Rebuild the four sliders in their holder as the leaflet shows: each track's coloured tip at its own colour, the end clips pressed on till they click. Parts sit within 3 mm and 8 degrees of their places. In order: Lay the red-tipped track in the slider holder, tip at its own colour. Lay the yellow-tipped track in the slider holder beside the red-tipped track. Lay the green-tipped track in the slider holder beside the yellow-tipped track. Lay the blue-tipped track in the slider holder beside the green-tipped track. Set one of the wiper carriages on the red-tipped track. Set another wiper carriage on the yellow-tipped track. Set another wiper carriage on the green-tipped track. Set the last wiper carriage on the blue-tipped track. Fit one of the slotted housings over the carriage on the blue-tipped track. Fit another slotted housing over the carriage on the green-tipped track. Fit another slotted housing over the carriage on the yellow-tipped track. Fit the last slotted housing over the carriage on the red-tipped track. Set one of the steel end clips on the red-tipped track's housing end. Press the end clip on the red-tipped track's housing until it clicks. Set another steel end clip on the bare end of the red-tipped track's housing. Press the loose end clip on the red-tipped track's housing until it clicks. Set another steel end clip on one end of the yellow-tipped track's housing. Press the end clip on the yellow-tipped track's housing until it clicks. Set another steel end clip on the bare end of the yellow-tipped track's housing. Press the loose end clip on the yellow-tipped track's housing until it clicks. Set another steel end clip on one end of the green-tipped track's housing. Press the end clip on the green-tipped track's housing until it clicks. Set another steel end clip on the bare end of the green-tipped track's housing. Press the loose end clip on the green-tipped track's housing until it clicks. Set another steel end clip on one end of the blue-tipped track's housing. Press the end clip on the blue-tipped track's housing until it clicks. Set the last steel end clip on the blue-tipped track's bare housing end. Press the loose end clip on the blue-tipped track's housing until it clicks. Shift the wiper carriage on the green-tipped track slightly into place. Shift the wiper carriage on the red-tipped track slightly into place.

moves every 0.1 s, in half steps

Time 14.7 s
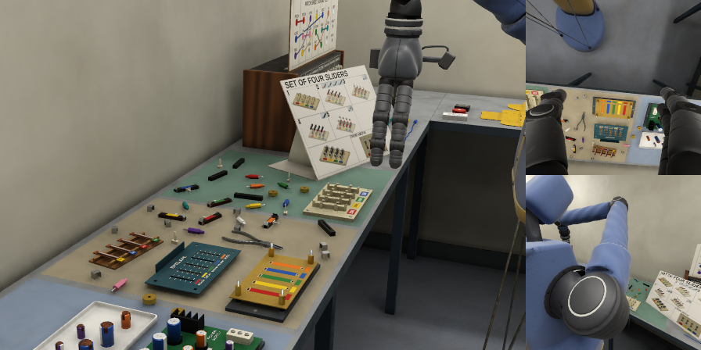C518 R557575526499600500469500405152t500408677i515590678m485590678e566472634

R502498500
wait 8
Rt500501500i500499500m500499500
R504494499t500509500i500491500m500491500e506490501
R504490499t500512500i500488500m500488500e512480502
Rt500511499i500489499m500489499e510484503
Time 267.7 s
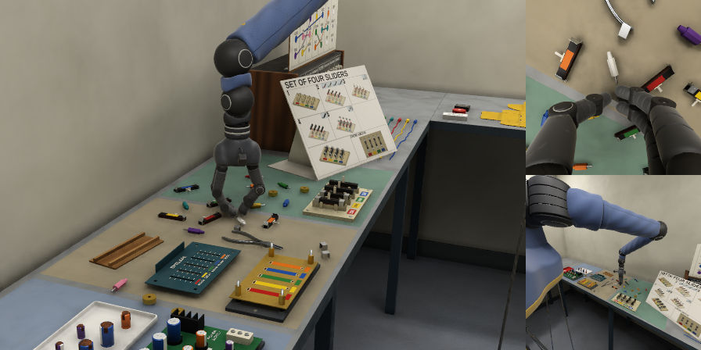C518 R486647630500600500401500488006t500486675i515512676m485515678e553503693

R502482500
R504464499500498500500
R512444502502488500500
R527436506504476499500
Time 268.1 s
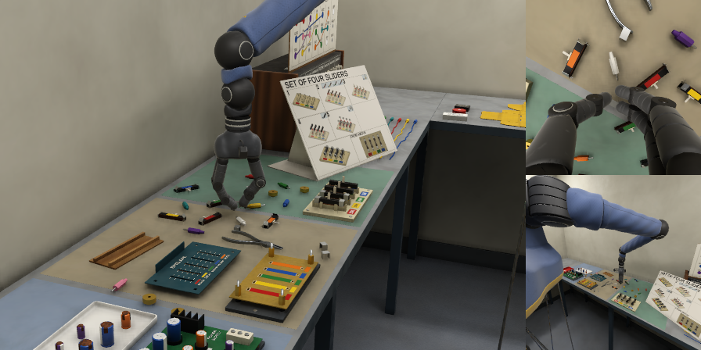C518 R487641630500600500401500484006t500486675i515512676m485515678e555501696

R553438515504462497500e529466530
R578452525505452495500e540466539
R589470529505446495500e544478538
R593486531507442495500e543490534
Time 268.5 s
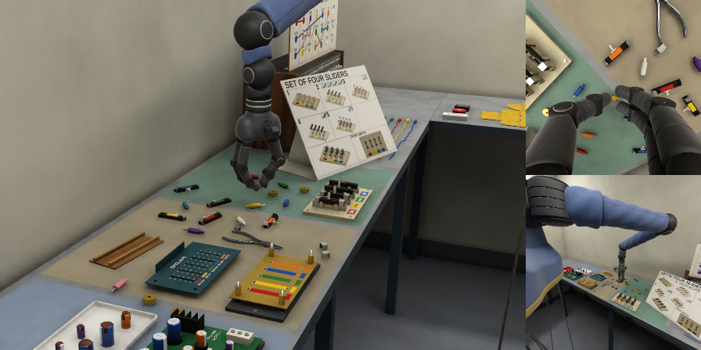C518 R501631635501600504412502453006t500486675i515512676m485515678e563494703

R589494531507442493500e539492529
R587496530505442491500
R585496526505442491500t500505499i500499500m500492497
R587496528505442491500
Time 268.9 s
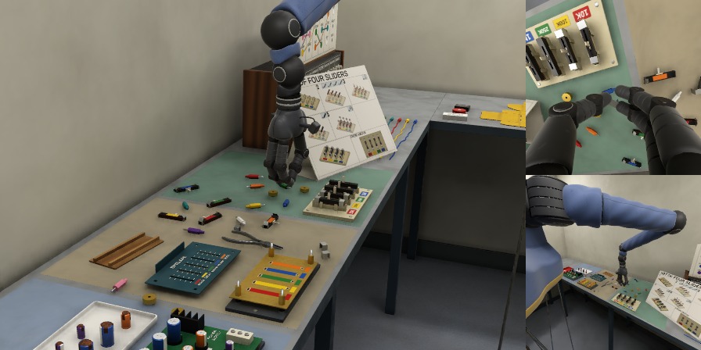C518 R519630642503600509439509421006t500486676i515512676m485515678e572492710

R587496528505442491500
R587494530504442489500
R591494531504442489500t500506498i500499500m500491497e546492526
R595496531504444489500
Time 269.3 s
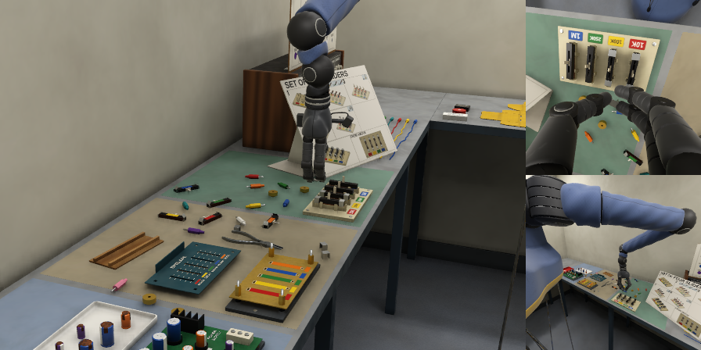C518 R538630648504599514479514403005t500486676i515511676m485515678e582491716

R593500529504450489500
R589506529503456490500
R572512524503468492500t500504499m500492497
R555520518501482496500i500501500
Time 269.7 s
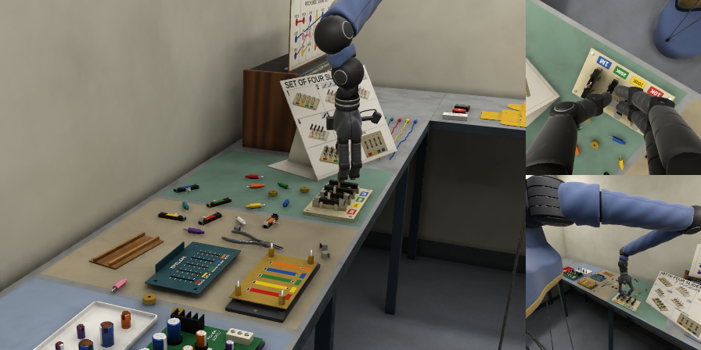C518 R554631654506598517509517402004t500486676i515510676m485516678e593492721

R534524509502492498500t500503499
R516522502m500493498
R504512497t500503499i500502501
Rm500494498
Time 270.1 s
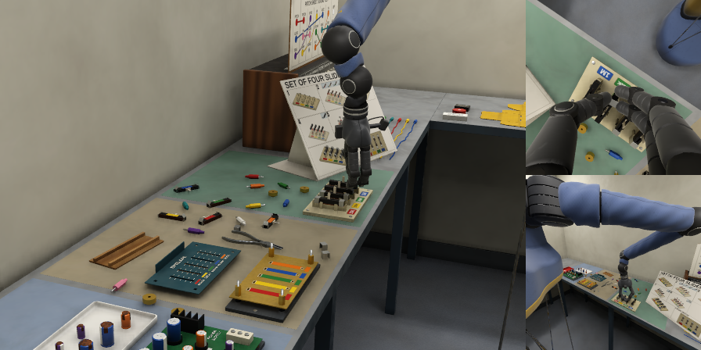C518 R560637656506598519515518403006t500485677i515511677m485515678e593493721

Rt500502499
hold
Ri500501500m500495498
Rm500494498
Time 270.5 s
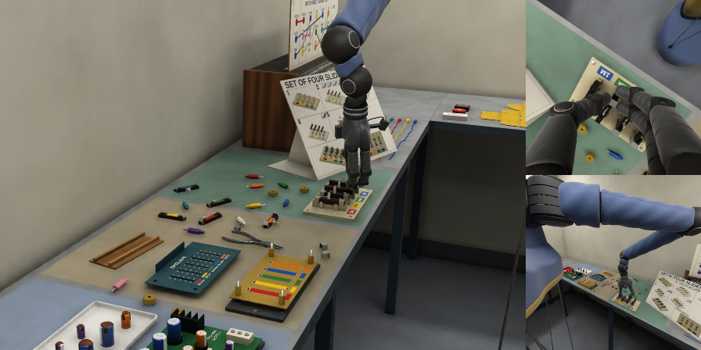C518 R560636656506598519515518403007t500485677i515513677m485515678e594493722

Rt500504499
Rt500505498i500499499m500493497
Ri500498499
hold
Rt500506498i500498500m500492497
Rm500491497
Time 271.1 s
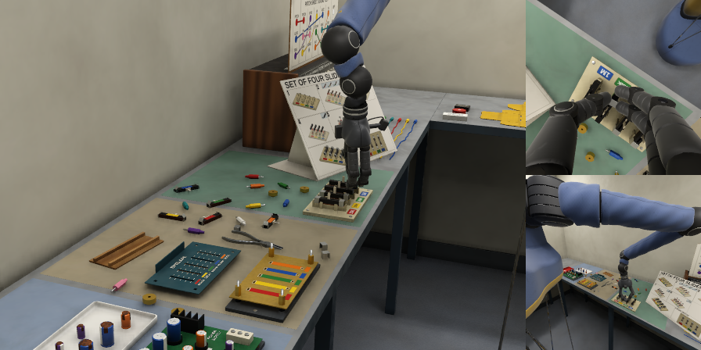C518 R560636656506598519515518403005t500485676i515511676m485515678e593493722

hold
Rm500492497
Rt500504499
Ri500501500m500493498
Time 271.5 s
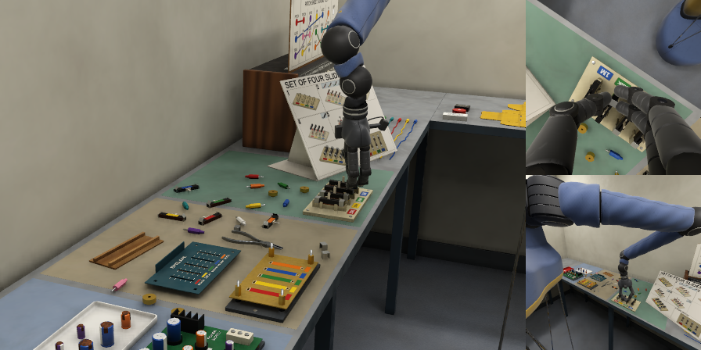C518 R560636656506598519515518403005t500485677i515510677m485515678e593493722

Rt500503499i500502500m500494498
Rt500502499m500495498
Ri500502501
R502498498i500502501
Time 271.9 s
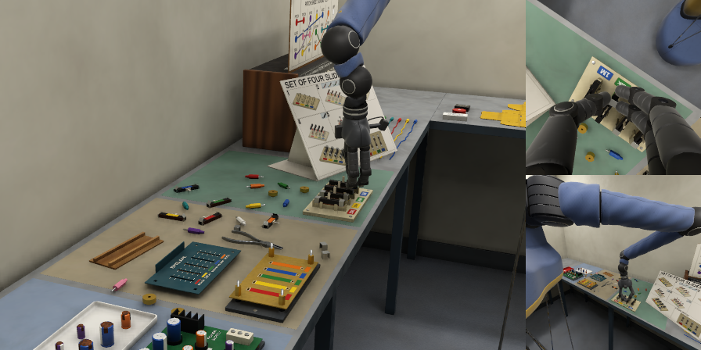C518 R560636656506598519515518403007t500484677i515512677m485515678e593493722

R501502496502500498500t500504498i500500501m500494498
R501506494503498493500t500505498i500499500
R501506494
R499506496i500499499
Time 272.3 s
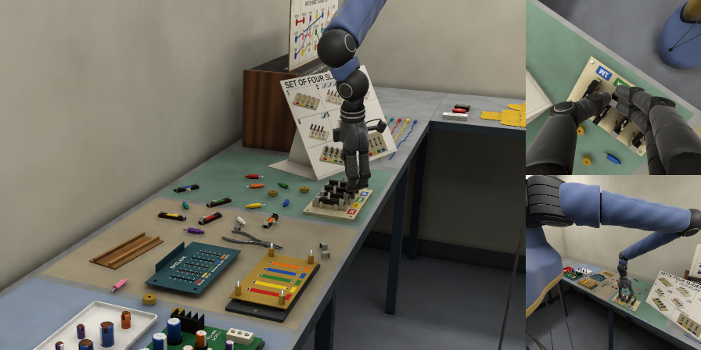C518 R559638656509598520516518403006t500485677i515512677m485515678e589494720

hold
R504500499
R506498501m500493498
R505498503498500500500t500505498
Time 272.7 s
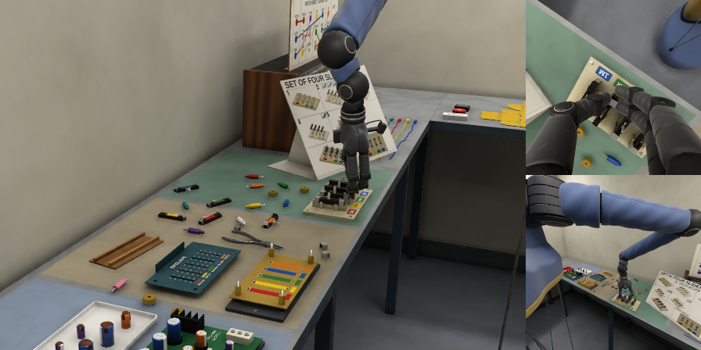C518 R560639656509598520516518403006t500485677i515511677m485515678e589494720

R505498503490500503500
R505498503481500507500
R507500505475500510500
R505502505475500510500
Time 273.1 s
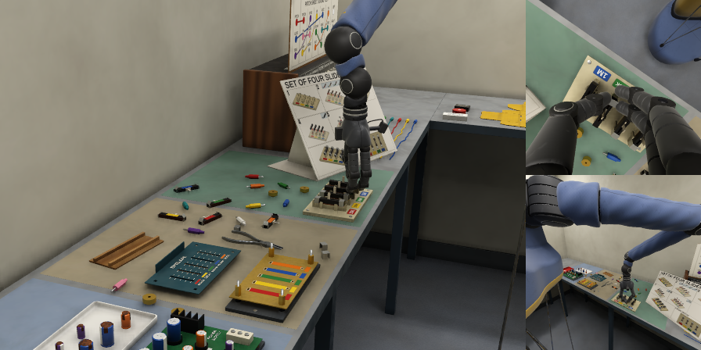C518 R560639657505600507516506401006t500485676i515511677m485515678e602492725

R503502504479500509500
R500504500485500506500
R502506498490500503500
R502506498
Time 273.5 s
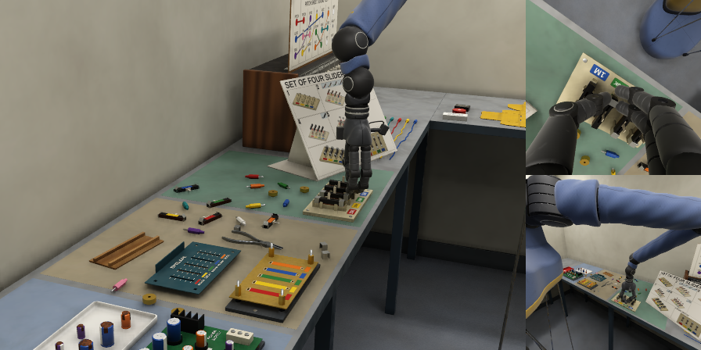C518 R560641657501600498516497401006t500485676i515511677m485515678e612490728

R502504498
R502504500
R502504500
R504504497
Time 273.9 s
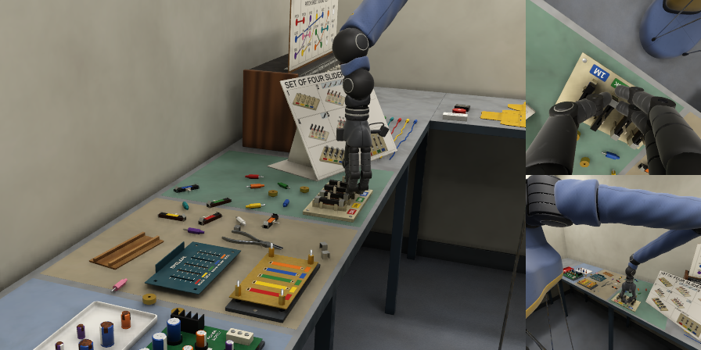C518 R560642657501600497516497401005t500486676i515511677m485515678e612490728

R502496498i500499500m500491497
hold
hold
hold
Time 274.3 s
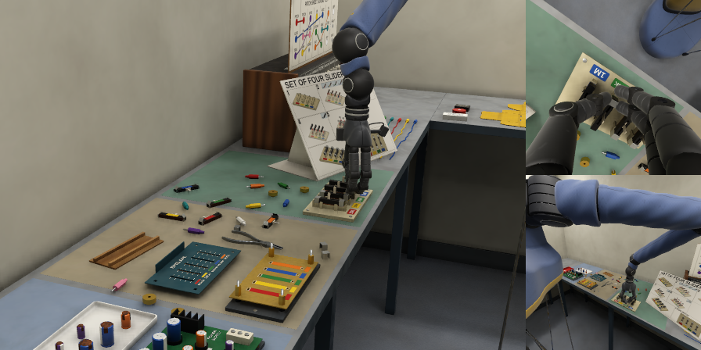C518 R560642657501600497516497401005t500485676i515511677m485515678e612490728

hold
hold
Rt500502499m500496498
R502500498t500501500m500500501
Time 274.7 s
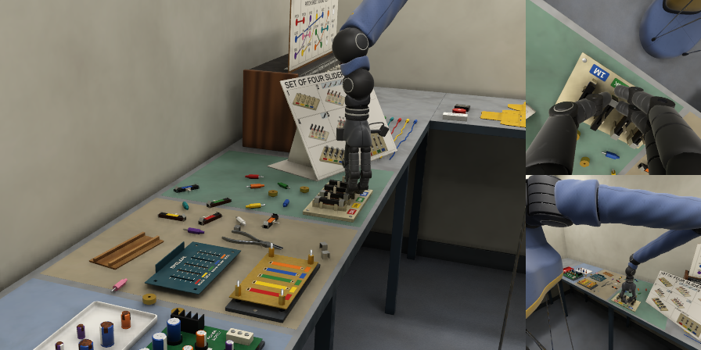C518 R560642657501600497516497401005t500485676i515511677m485515678e612490728

Rt500499500i500502500m500502500
Rt500497500i500503500m500503500
R504496497t500496500i500505500m500503499
R504494497t500496500m500503500
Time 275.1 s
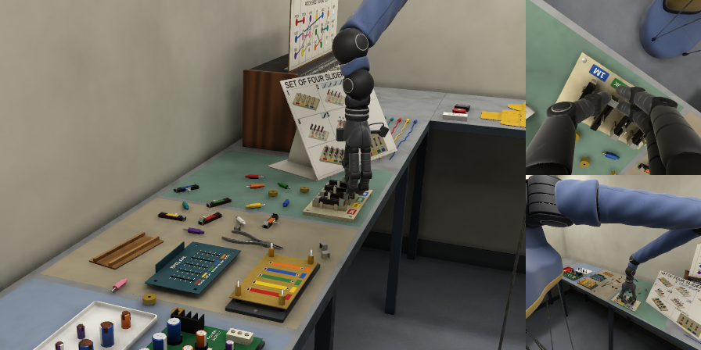C518 R560642657501600497516497401012t500482676i515514676m485518678e612490728

R502484498500498502500i500504501
R502474498502494502500i500503501m500501500
R503474495507484503500t500499500i500503501
R505482491509476505500
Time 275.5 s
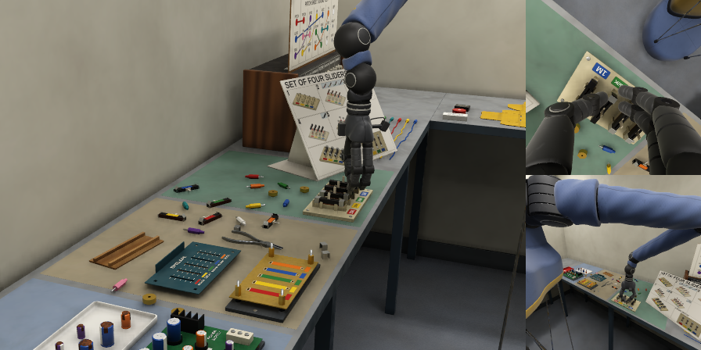C518 R560638657499600500524500403017t500480676i515518677m485520678e614490729

R506492487511472504500i500502501
R506498485511470504500
R505498481511470506500
R507498481511472504500
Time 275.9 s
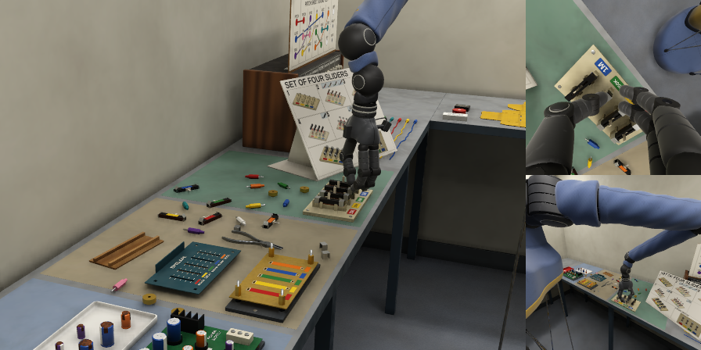C518 R561638654495600507544509410018t500479676i515519678m485520678e610491727

R508500483510476503500
R508502483508480503500
R504508489507488503500
R505514495
